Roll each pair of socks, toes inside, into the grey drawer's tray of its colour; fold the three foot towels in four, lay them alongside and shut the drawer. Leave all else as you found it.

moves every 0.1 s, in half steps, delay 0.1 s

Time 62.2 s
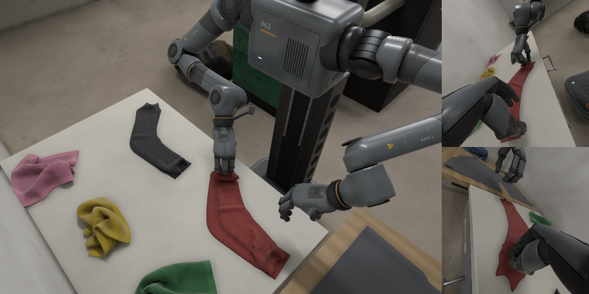C548 R502698408499599489497489401000t517539624i524555625m506555624r487556621e462664517 L550679356500600500592500460043t516483624i526424625m506423625r485423621e647605381

R501500496492500500500t500498500i500502500m500502501r500501500
R500500494492500500500t500494500i501506500m500505500r499506500
R500498494492500500500t500498500i500502500m500502500r500502500
R499498496492500500500t500492500i501508500m500508500r499508500
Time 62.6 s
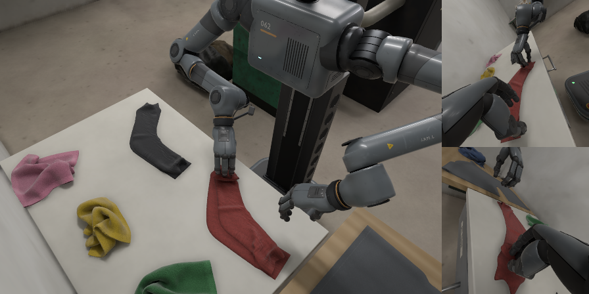C548 R502698407499598482497482402011t517533624i525561625m506561624r486561621e464664520 L549679356500600500592500460043t516483624i526424625m506423625r485423621e647605381

R500498497492500500500t500499500i500501500m500502500r500501500
R500500497494500500500t500494500i501506500m500506500r499506500
R500500497496500499500t500498500i500501500m500501500r500501500
R500500497497500500500t500493500i501507500m500507500r499507500
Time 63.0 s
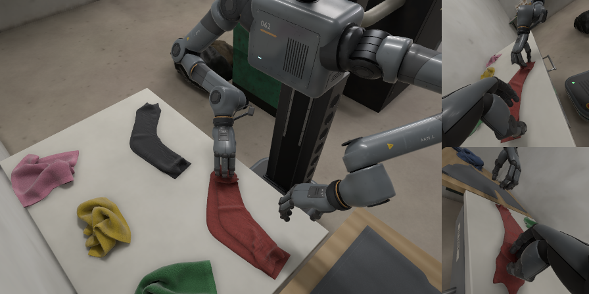C548 R502698406499597477497477403021t517528624i525566625m506566624r486566621e465665522 L549679356500600500592500460043t516483624i526424625m506423625r485423621e647605381

Rt500489500i501510500m500510500r499510500
R500504500r499510500
R500508500
R500512500
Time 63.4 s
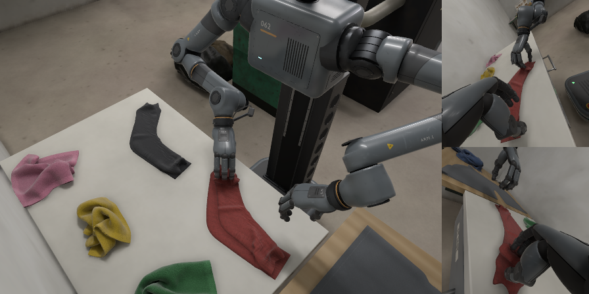C548 R502698406499597476497476403041t517518624i526575625m506576624r485576621e465665522 L549679356500600500592500460043t516483624i526424625m506423625r485423621e647605381

R501514501i500501500
R501512501
R500510500
R500508500
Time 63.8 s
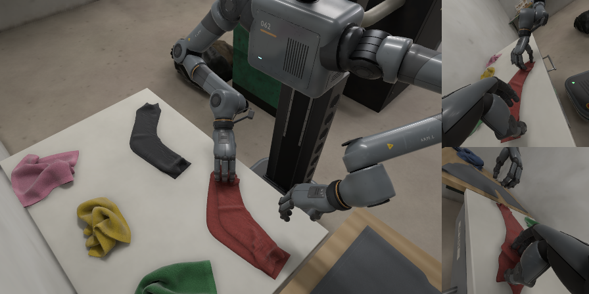C548 R502701406499597476497476403044t517516624i526577625m506577624r485577621e466666523 L549679356500600500592500460043t516483624i526424625m506423625r485423621e647605381

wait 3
R500506500
hold
Rt501500500
hold
Rt501499500
hold
hold
R499506499497500500500t501501501i500498500m500498500r500498500
R500506497494500500500t501506500i500496500r501494500
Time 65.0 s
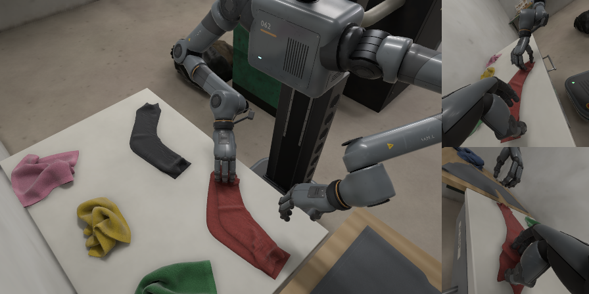C548 R502701406499597476497476403043t516517623i526577625m506577624r485577621e467666523 L550679356500600500592500460043t516483624i526424625m506423625r485423621e647605381

R499508499494500500500t500501500i500498500r500497500
R499508496494500500500t500504500i500497500m500499500r500495500
Rt501515497i499491498m500495499r500496500
R499508496496500499500t500502500i500495500m500495500r500495500
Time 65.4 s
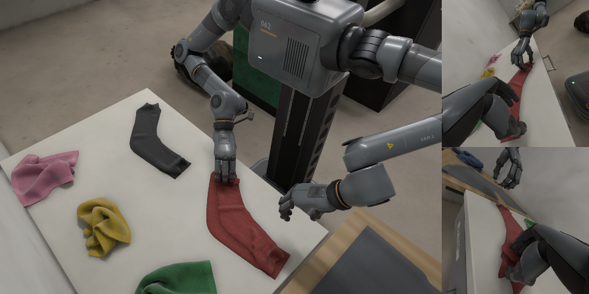C548 R502701405499596473497473404037t517521623i526574625m506575624r485573621e468667524 L550679356500600500592500460043t516483624i526424625m506423625r485423621e647605381

R499506496494500500500t500501500i500496500
R500502497494500500500t499498502i500498501m500496501r500496500
R499504499496500501500m500496500
R499504499496502501500i500496500m500495500r500496500
